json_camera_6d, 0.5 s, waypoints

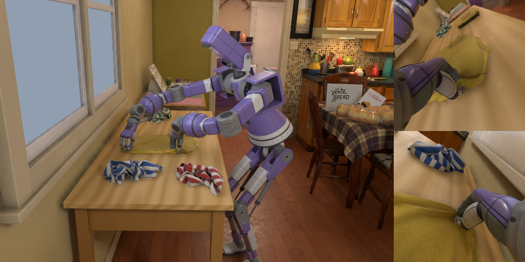R -365 100 1766, -4 97 25, -36 21 -91, 0, tips 17 43 121, 21 56 124, 4 57 124, -12 55 122. L -103 110 1751, -5 93 35, 26 35 -90, 3, tips 16 -40 122, 21 -58 125, 4 -57 124, -13 -55 122. Base. Camera 1450, 2 -95 -30
{"right": {"position": [-0.365, 0.100, 1.766], "rotation": [0.932, 0.128, -0.338, -0.359, 0.214, -0.909], "gripper": 0.000, "thumb": [0.017, 0.043, 0.121], "index": [0.021, 0.056, 0.124], "middle": [0.004, 0.057, 0.124], "ring": [-0.012, 0.055, 0.122]}, "left": {"position": [-0.103, 0.110, 1.751], "rotation": [0.965, -0.049, 0.257, 0.257, 0.352, -0.900], "gripper": 0.003, "thumb": [0.016, -0.040, 0.122], "index": [0.021, -0.058, 0.125], "middle": [0.004, -0.057, 0.124], "ring": [-0.013, -0.055, 0.122]}, "base": [0.000, 0.000, 0.000]}

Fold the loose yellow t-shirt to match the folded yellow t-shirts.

{"right": {"position": [-0.365, 0.099, 1.770], "rotation": [0.935, 0.123, -0.331, -0.350, 0.200, -0.915], "gripper": 0.000, "thumb": [0.017, 0.050, 0.118], "index": [0.021, 0.049, 0.122], "middle": [0.004, 0.056, 0.123], "ring": [-0.012, 0.054, 0.122]}, "left": {"position": [-0.103, 0.108, 1.751], "rotation": [0.968, -0.056, 0.246, 0.250, 0.341, -0.906], "gripper": 0.000, "thumb": [0.017, -0.051, 0.118], "index": [0.021, -0.050, 0.122], "middle": [0.004, -0.055, 0.124], "ring": [-0.013, -0.054, 0.122]}, "base": [0.000, 0.000, 0.000]}
